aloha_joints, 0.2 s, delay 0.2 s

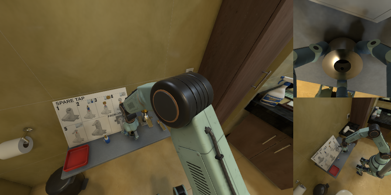R joints -21 26 101 -5 44 122, 442 180 19, -1 0 -100, -12 -99 0, 46, tips 0 -30 146, 27 16 146, -28 16 146. Torso joints 171. Camera 62 187 632, 75 -21 -62, -27 -96 0
[-0.369, 0.451, 1.760, -0.091, 0.763, 2.121, 0.33, 0.000, -0.030, 0.146, 0.027, 0.016, 0.146, -0.028, 0.016, 0.146, 0.171]

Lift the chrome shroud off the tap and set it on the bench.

[-0.368, 0.452, 1.761, -0.091, 0.758, 2.117, 0.39, 0.000, -0.036, 0.146, 0.032, 0.018, 0.146, -0.033, 0.018, 0.146, 0.171]
